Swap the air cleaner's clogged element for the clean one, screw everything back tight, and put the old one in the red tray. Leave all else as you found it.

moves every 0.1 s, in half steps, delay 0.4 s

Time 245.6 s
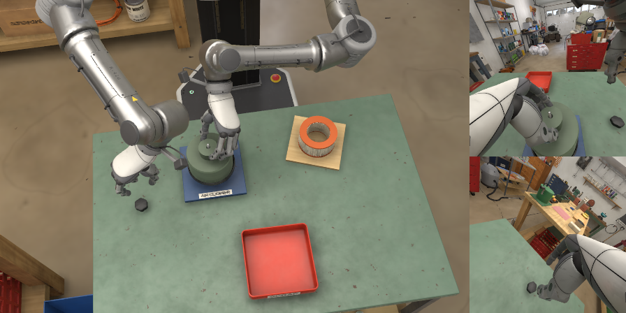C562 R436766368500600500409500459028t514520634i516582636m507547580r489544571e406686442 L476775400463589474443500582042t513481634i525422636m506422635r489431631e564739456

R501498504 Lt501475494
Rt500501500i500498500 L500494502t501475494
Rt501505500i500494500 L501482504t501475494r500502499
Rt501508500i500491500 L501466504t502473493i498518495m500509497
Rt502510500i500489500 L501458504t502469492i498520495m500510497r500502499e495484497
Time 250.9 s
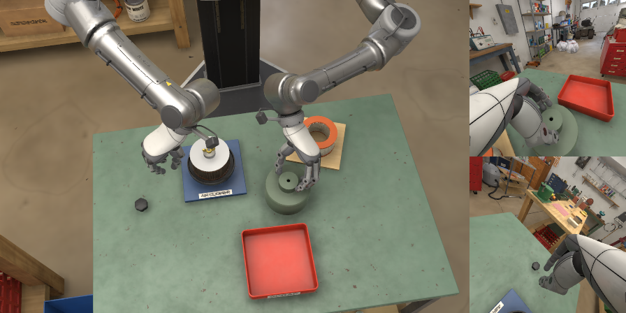C562 R452765380500600500409500459005t516535634i517565635m507547580r489544571e412683441 L527783382472589464420500560053t513485634i525416636m507416636r488424631e592740466

R578490564 L533494555492530510500t498510500i500489500m500489500r500488500
R566500554 L526496548494528509500t498511499i500489499m500489499r500490500
R544512538 L520496537495522507500t498511498i500490498m500489498r500489499
R522514520 L511498522497514505500t499510496i500490496m500489496r500489497
R508508509 Lt499511495i500490495m500489495r500489495
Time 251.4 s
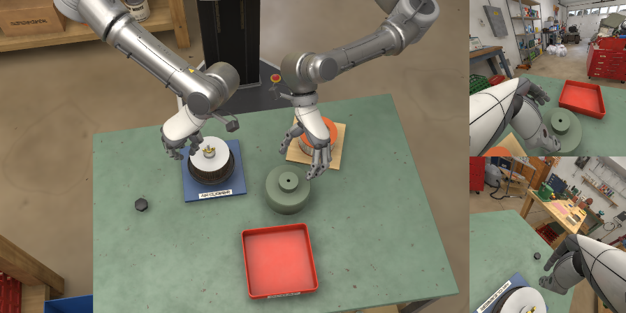C562 R465764391500600499409500459005t516535634i517565635m507547580r489544571e419680441 L531774390463586464430500572082t511498634i525400636m507399636r488399632e605737474

Lt499512494i500489493m500489493r500491494
L496498503t498512494i500489492m500489492r500492494
Lt499512494i500488491m500489491r501492494
Lt499510492i500489491m500490492r501491493
Lm500494496r500491493
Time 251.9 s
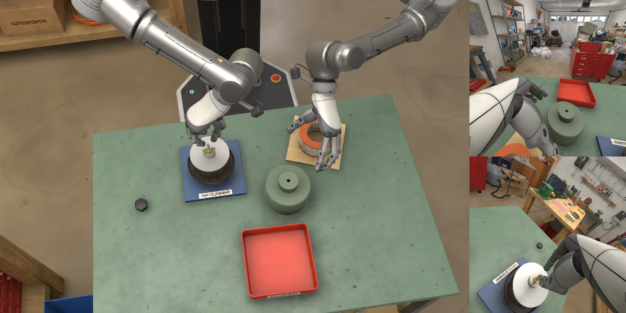C562 R475765399500600500409500460005t516535634i517565635m507547580r489544571e426680440 L535774398453582467443500582104t508514631i525383633m507381632r488382629e617738485

Lt499509493i500497497
hold
R494500501
L496498503
hold
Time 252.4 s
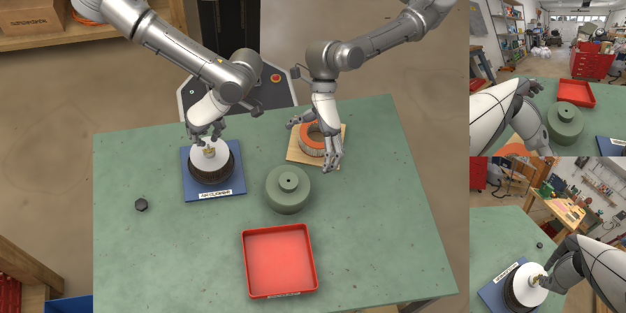C562 R475765399500600500409500459005t516535634i517565635m507547580r489544571e426680440 L535774398453582468443500582104t508520627i525366620m507366620r489368619e617738485

hold
hold
hold
hold
hold
